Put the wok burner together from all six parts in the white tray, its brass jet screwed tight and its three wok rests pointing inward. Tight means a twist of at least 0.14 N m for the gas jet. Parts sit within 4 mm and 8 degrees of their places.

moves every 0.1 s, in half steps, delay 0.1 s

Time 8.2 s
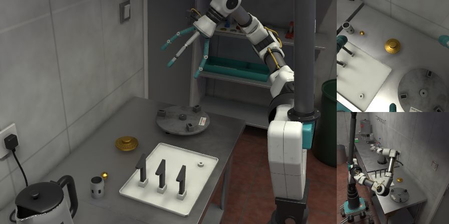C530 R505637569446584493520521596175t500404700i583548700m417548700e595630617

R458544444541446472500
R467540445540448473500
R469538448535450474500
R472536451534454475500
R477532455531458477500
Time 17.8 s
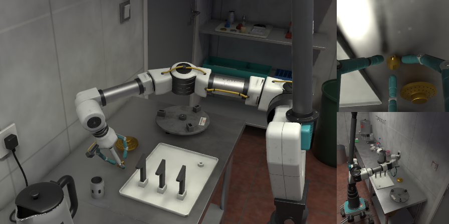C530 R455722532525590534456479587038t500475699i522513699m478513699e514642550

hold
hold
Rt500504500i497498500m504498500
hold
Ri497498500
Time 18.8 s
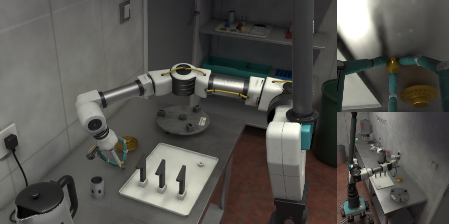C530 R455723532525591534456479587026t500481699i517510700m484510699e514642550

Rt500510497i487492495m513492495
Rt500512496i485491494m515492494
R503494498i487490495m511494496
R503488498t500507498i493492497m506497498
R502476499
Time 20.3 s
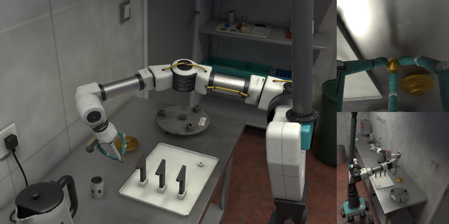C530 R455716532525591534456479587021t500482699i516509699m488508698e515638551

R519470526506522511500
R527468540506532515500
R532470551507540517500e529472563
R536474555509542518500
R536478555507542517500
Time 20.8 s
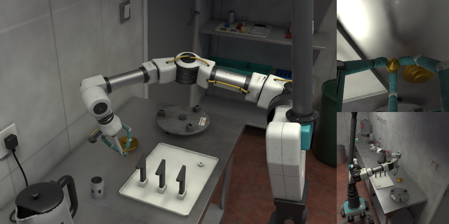C530 R460710540523591534477472593021t500482699i516509699m488508698e520632563

R536480555507542517500
R536482555506542518500
R537484557506542518500
R537484557506544518500
R537484557507544517500
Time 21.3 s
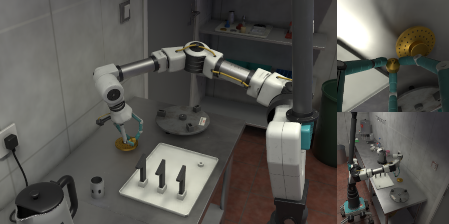C530 R467707553521593531511466593021t500482699i516509699m488508698e529628578

R537486557507544517500
R537486557507542517500
R537486557507542517500t501512496i488488495m507494497
R536486558506542515500
R537488557505544516500
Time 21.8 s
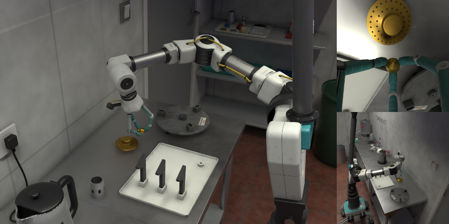C530 R475705566518594530545465582021t500482698i516509699m488507698e540626590

R537490557505544516500t501511497
R537490557505544516500
R537488557505542516500
R536488558505542516500
R537490557506542515500
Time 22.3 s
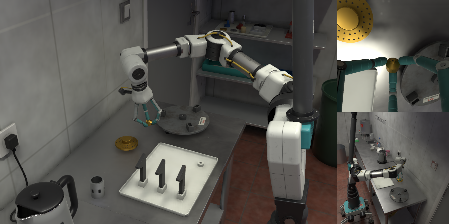C530 R483703579515595527573470561021t500482699i516509699m488507698e552626600

R537490557505544514500t501511496i488487494m506494497e556498536
R537492557503544515500e558498534
R536490558503544515500
R538492559503544515500
R538494559503544515500
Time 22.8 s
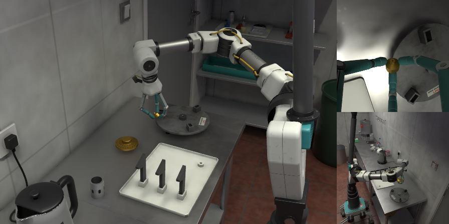C530 R491701592513596525592479533021t500482698i515508698m488507698e565625607

R538494559503544515500t501511497m505495498
R537494557503544515500
R536496558503544515500
R536498558502544513500
R537500557502544513500
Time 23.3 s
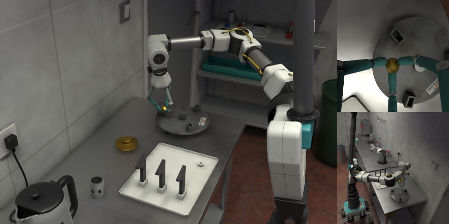C530 R498701605510597524599489500021t500482698i515508698m487506698e578628613

R537500557502544513500
R537504557502544513500
R537506557502544513500
R536512555501544514500e552514514
R535518554501544514500
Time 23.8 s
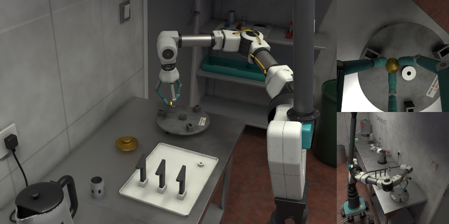C530 R506703618508597521594500467021t500482698i515508698m487506698e590631617

R532526551501544514500
R528534541501544512500
R521542532500540510500
R514540519500530507500
R507530510501520504500t501512496i489487495m505496498
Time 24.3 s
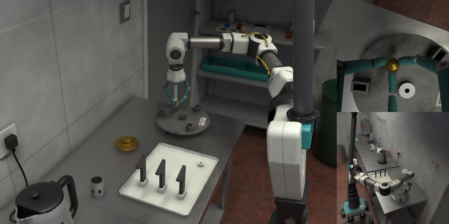C530 R512710628505598519579508439021t500482698i515508698m487506698e598635619

R506516501
R502504496501504502500
hold
R500496497
hold
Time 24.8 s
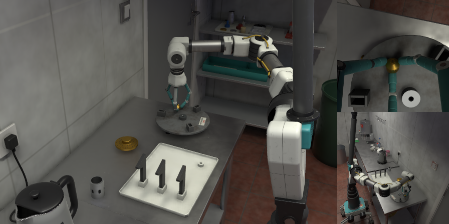C530 R513714629505598519574509434021t500482698i515508698m487506698e599636619

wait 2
R502498496
R502502496
hold
R502502496t501509498i491490497m503497499
R500500497t500503499i497497499m501499499
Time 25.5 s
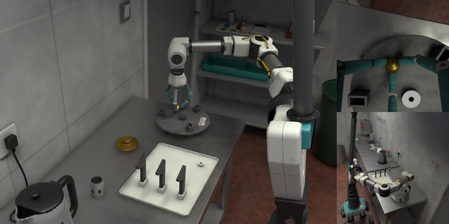C530 R513714629505598519574509434021t500482698i515508698m487506698e599636619

Rt500499500i501500500m499500500
Rt500499500i501500500m499501500
Rt500498500i501501500m498501501
Rt500498500i502501500m497501501
Rm497501500
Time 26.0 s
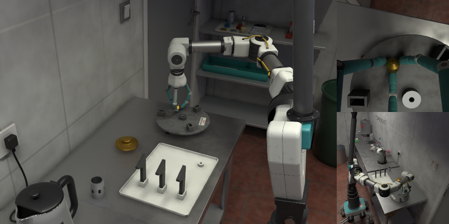C530 R513715629505598519574509434025t500479699i517510699m486507698e598636619

hold
R503498498498500501500t500501500
R502496499491500502500t500500501m496503500
R504496502484500505500t500499501i501501501m496503501
R502496506473500507500
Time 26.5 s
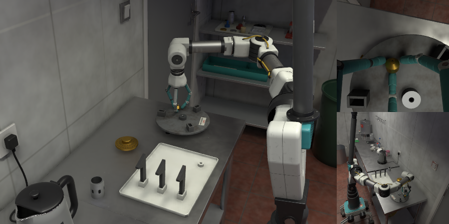C530 R513715628504599516574508433030t500478699i519510699m482510698e599637619

R504498509463500510500t500499500i501501500
R504496512457500512500t500499500m499501500
R504498512454500512500
R504498512456500510500
R504498509456500510500
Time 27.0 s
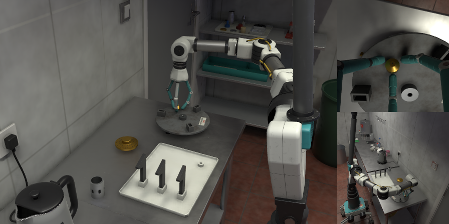C530 R513715629497599487574494433034t500477700i520512699m479512699e603642620

R504500509457500512500
R504500509455500513500
R504502509455500513500e477526499
R504502509456500510500t500499500
R503504508456500510500
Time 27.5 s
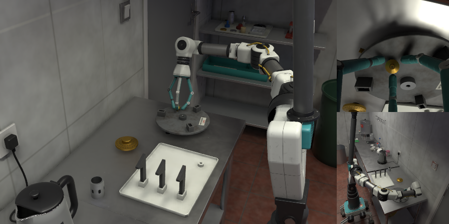C530 R513714630489589455576478438034t500477699i520512699m479512699e601647620

R503506508457500509500i501500500
R502506506464500509500i501500501
R502504503472500506500
Rt500498501i502500501
R501502494493500500500t500497501
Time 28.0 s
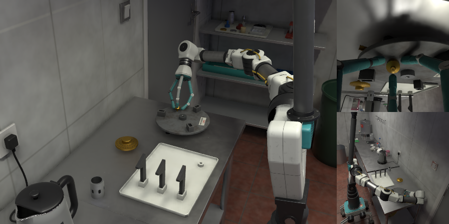C530 R513714631483572432578467446033t500477699i519512699m479512699e593654619

Ri503500501
Ri503500501
Rt500497501
Rt500499500i501499500m501499500
R500502493502498496500t500504499i494496499m506497499
R500504493504498495500t500510497i487492496m512493496
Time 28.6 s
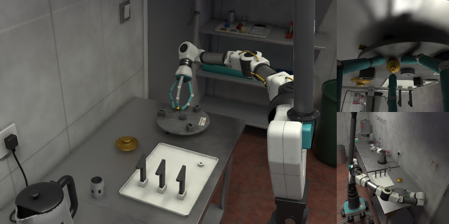C530 R513714630483570431578467447031t500478699i518511699m481511699e592654619

Rt500516495i480488493m519489493
R502498493t500515495i481489492m519489493
R501488494t500507498i489493496m513494496
R501478494i489494496
R501470494
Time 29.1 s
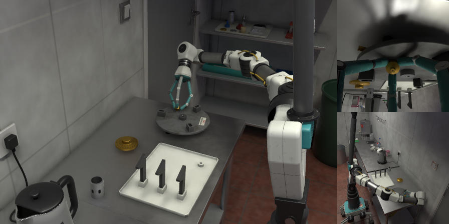C530 R513714630485572432577466447020t500484697i514507698m485508698e592653619

R502468496
R502478496
Rt500509498i486493495m515493495
R502494496t500511497i483492494m517492494
Rt500513496i481491493m519490493
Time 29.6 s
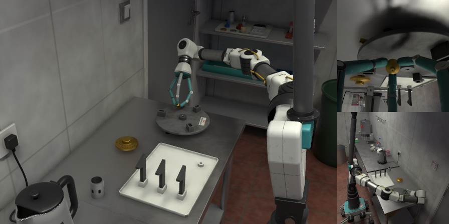C530 R513710630485572432577466447020t500484698i514507698m485508698e592652619

hold
hold
hold
R502492493504496502500
R503488490508492507500
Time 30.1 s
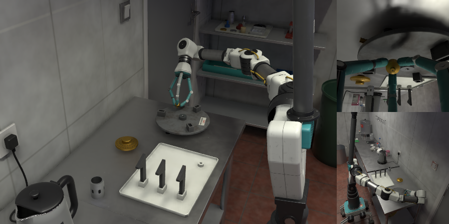C530 R513710630485572432578466447019t500484697i513508698m485508698e592652619

R504482485514484512500
R505480479520476517500
R505482476524470519500
R505484474527468520500
R505488474526466518500
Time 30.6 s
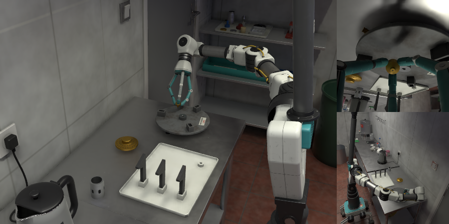C530 R513708627487580441589483458019t500484697i513508698m485508698e599648620

R505488474526466518500
R505490474525466517500
R505490474525466517500
R507490472525464514500
R504490472525462514500
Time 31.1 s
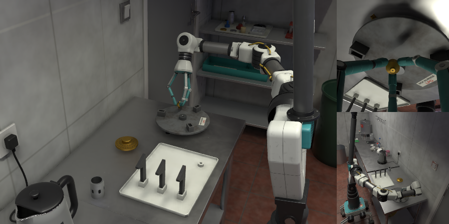C530 R515707623490588454598501481019t500484697i513508698m485508698e605645620

R505490474524462512500i481492492m520491493
R505492474524462512500e510488500
R505492474524462509500e507486500
R506492471523462508500e509486498
R506494471522462506500
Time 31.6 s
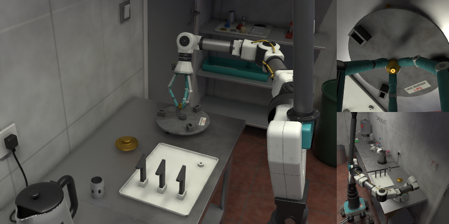C530 R516706618494595469599510511019t500485697i513509698m485509698e608642620

R505494474522460506500
R505496474522460506500
R504496472522460503500
R506498471521460502500
R504498472523460501500
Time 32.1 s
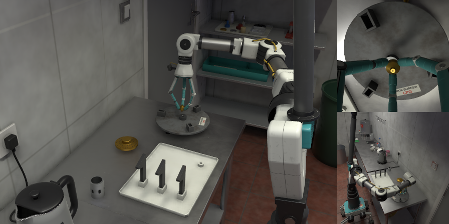C530 R517706614497599485591509542019t500485697i513509698m485509698e608641620

R504502475522460499500
R505506476519462499500
R504510482514470499500
R503512488509480498500
R502506493506490498500
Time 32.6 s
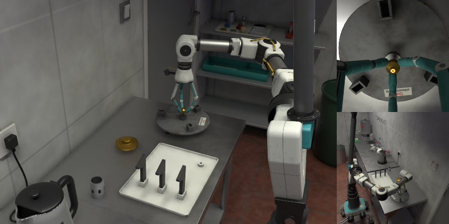C530 R518708611500600497577501564019t500485697i513509698m485509698e607640620

Rm521491492
R500498497
hold
hold
R500500497
R500502497499498498500
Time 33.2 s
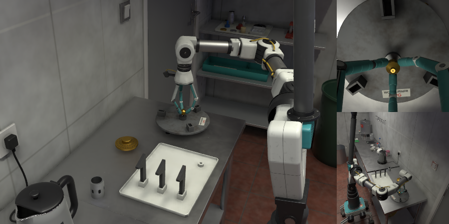C530 R518709611501600499576500565019t500485697i513509698m485509698e606640620

R499506498
R499508498
R500508497
R502506496
hold
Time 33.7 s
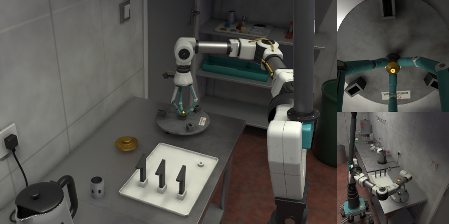C530 R518711611502600498575500566019t500485697i513509698m485509698e605641620

R500500497
hold
hold
R502500499502546499500
R502500499502590499500e503498500
R502500499501624502500
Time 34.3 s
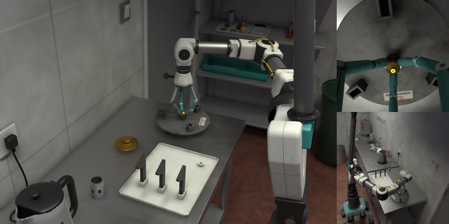C530 R518711611502600498588499548019t500485697i513508698m486510698e605641620

R503500500501632502500t500510497i480492493
R503500500501634502500
R504498499502634499500e507498500
R503498498502634499500i479493492m519488492
R503498498502634499500
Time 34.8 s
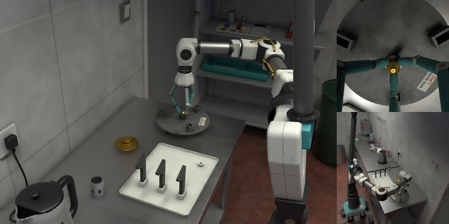C530 R518711611500600498588500453019t500485697i514508698m486510698e607640620

R503498498500634500500
R503498498500632500500e507498500
R502498496500632500500
R502498496502632499500
R502498496502634499500
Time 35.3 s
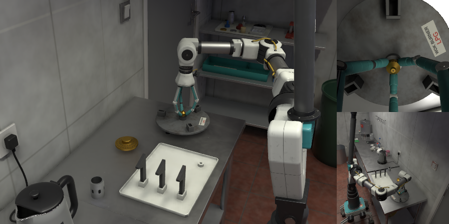C530 R518711611499600499508500400019t500485697i513508698m486510698e608640620

R502498496500634497500
R502498496499634498500e500496500
R500496497499632498500
R500496497500632500500
R500496497500626500500t500508498i484495495m514490495
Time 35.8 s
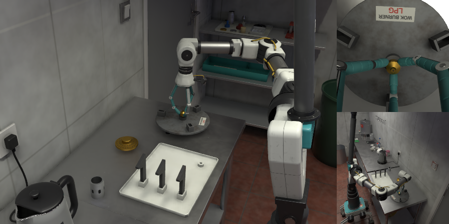C530 R518711611500600500420500440019t500485697i514509698m486510698e608639620

R500498497500592500500t500503499i494498498m505497498
R500498497500552500500t500499500i500501500m499500500
R500498497500520500500t500499500i501501500m499501500
Rt500498500i501501500m498500500
Rt500498500i501501500m498501500
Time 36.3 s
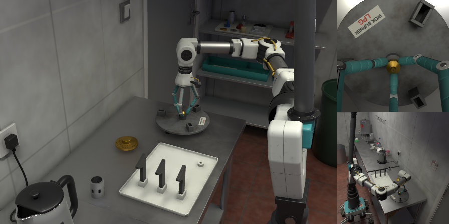C530 R518711611500600500402500478024t500483698i516510698m484511698e608640620

Rt500497500i501501500m498501500
Ri502501500
R500496497500492500500t500497501i503502500m498500501
R502496499500454500500t500496501i504502500m497500501
R502496499500410500500t500496501i503501501e500498500
R502498499500376500500t500497501
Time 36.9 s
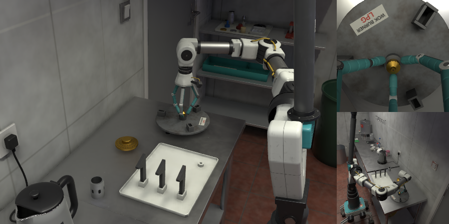C530 R518711611500600500410500457034t500477699i520512699m480512699e608640620

R499498498500364500500i501500501m499501501
R499496498500362500500
R499496498500362500500e500498500
R500496497501362502500
R500498497501362502500
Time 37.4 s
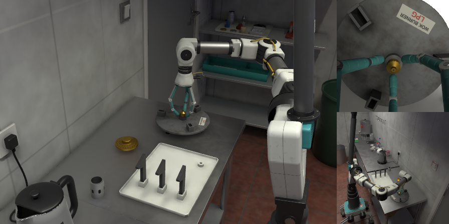C530 R518711611500600500491500400037t500475699i521512700m479513700e607639620

R499498496501362502500
R500498497502362499500
R499496496502362499500
R499498496500362500500e500500500
R499496496500362500500
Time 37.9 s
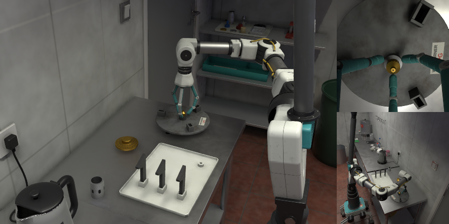C530 R518711611500600500581500442037t500475699i521512700m479513700e607640620

R500496497500362500500
R502496496500362500500
R502498496500362500500e503502500
R502498496500362500500
R502498496500362500500
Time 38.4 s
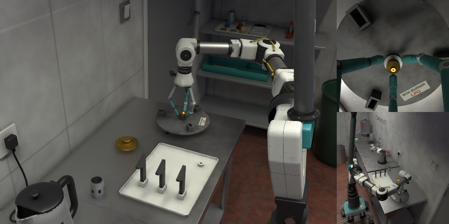C530 R518711611500600500591500541037t500475699i521512700m479513700e607640620

R500496497500362500500
R502496496500362500500e503502500
R502498496500362500500
R502498496500362500500
R502498499500362500500
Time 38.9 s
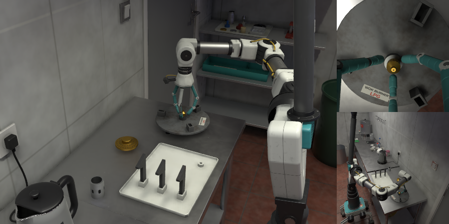C530 R518711610500600500511500599037t500475699i521512700m479513700e607641620

R503496498500362500500e500500500
R503496498500362500500
R502496499500362500500
R502498499500362500500
R502498499500368500500t500502500i497499500m503498500
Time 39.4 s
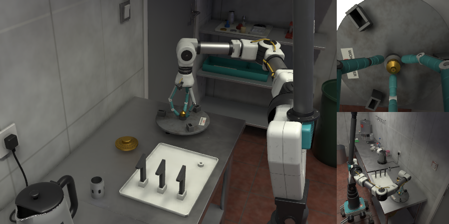C530 R518711611500600500419500559037t500475699i521512700m479513700e607641620

R502498499500404500500t500505500i495497500m505497500e497498500
R500496497500446500500m505497500
R500496497t500505500i495497500m505497500
Rt500505500i495497500m505497500
Rt500505500i495497500m501499500
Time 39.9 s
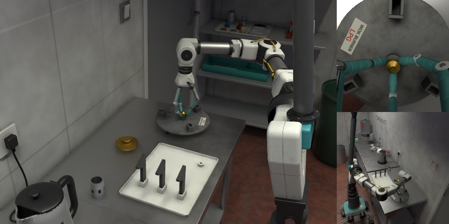C530 R518711611500600500402500519023t500482699i515509700m484509700e607641620

Rt500505500i500500499
Rt500505498i491495496m510494496
R502498499500508500500t500511496i484491494m518489493
R500498497500546500500t500511495i482490493m519489492
R500496497500590500500t500512496m518489493
R502496496500622500500
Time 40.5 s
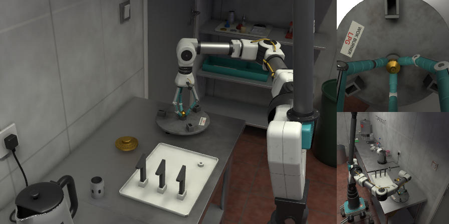C530 R518711611500600500409500541019t500485699i514508699m486509699e607641620

R502496496500634500500t500512496i481491493m518488493
R500496497500638500500e497498500
R500496497500638500500t500513495i479490492m520487492
R499496496500638500500t500515495i477489491m522486491
R499496496500638500500t500516494i476488490m523485490
